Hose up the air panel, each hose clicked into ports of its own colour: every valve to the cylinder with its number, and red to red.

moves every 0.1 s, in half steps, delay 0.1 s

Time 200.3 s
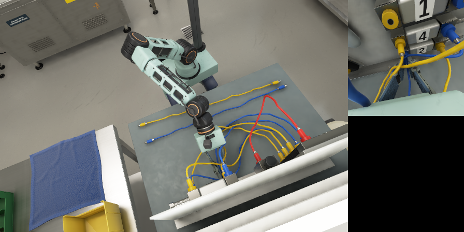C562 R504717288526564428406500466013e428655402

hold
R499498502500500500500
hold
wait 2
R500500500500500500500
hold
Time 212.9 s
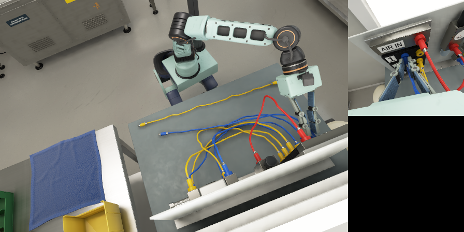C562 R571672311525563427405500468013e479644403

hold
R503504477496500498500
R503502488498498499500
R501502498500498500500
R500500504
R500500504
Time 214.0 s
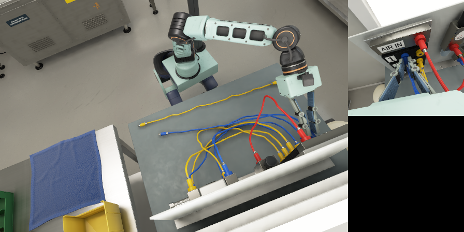C562 R571672311526564427406500467013e478643404

hold
hold
R501500503500500500512
hold
hold
hold
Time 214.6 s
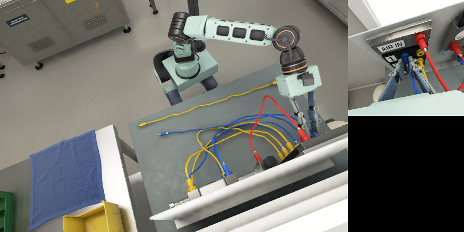C562 R572672311526563427406500467024e478643404

hold
Re497504492
Re494510483
R499500497502500501500e494512478
R495496507e489506489
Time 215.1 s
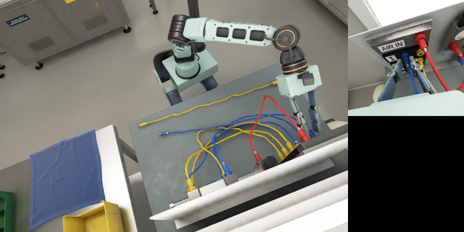C562 R572671311526564427406500466025e477644402

R492486529
R483478553500502500500
R472476573502504501500
R463480586504508502500
R459484596504510502500
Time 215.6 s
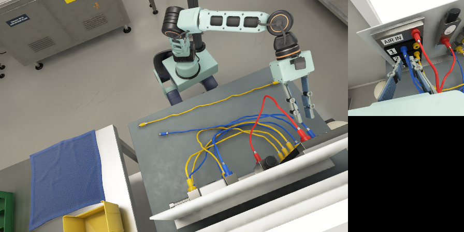C562 R567667324524564427405500468025e472640409

R458490597506512502500e473468588
R456492597506512500500e469482561
R450496592508514501500e459494533
R437500585508520501500
R425508573508526501500
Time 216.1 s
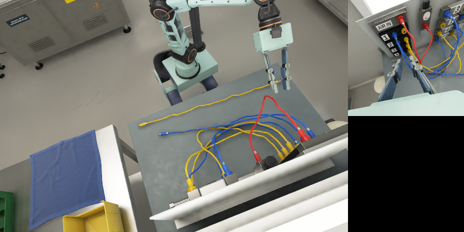C562 R554665350515568428402500480025e463634428

R410516552508532501500
R403526527510536502500e461508490
R402532501510538502500e468508489
R402536486509538499500e471508497
R403538478509538499500e474506500
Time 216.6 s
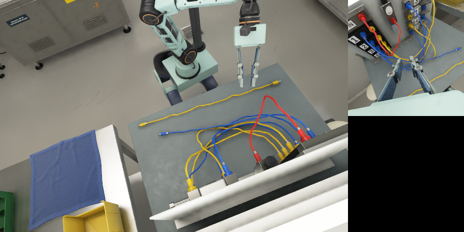C562 R529672359492573432401500511025e451635427

R404538476507538499500e478506502
R402540475507540499500e478506502
R404538476507538499500e480506502
R407540475507536499500e481504505
R406542477507536499500e481504505
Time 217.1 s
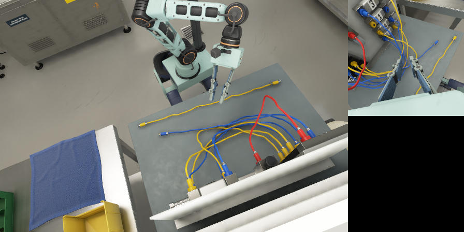C562 R503683352471577443411500545025e443637427

R405542479505538498500e481504503
R405544479506538496500e483504504
R404548480506538496500e485506505
R405550483504536495500e485506505
R409550485504536495500e486504503
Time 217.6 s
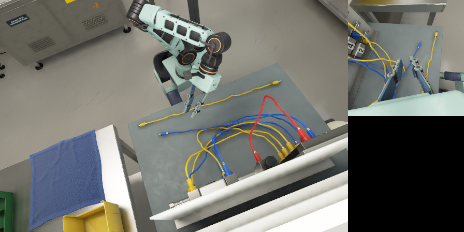C562 R476695346457581461432499574025e438639428

R411552485504536495500e488504497
R419552487502532496500e490506494
R431550489502528496500e490506492
R445548491502522496500e492506488
R458544492501518498500e493506486
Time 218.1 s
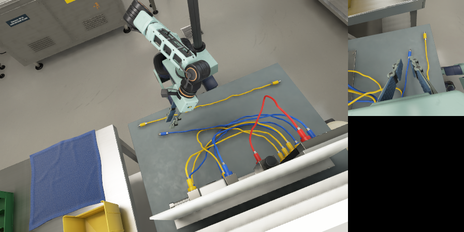C562 R454710342451585478458499591025e435640427

R473536493500512500500e497506486
R484526496500508500500e498504488
R494514498e498502495
hold
hold
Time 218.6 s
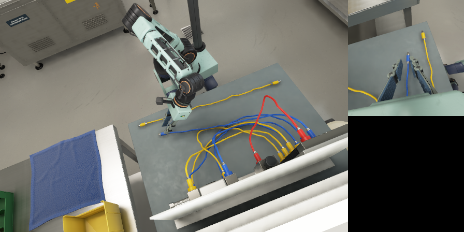C562 R448717341450585483466499594025e434642424

R498504499498504506500
R496510500496508509500
R496516500497512514500
R494520500495516517500
R493524497494520521500
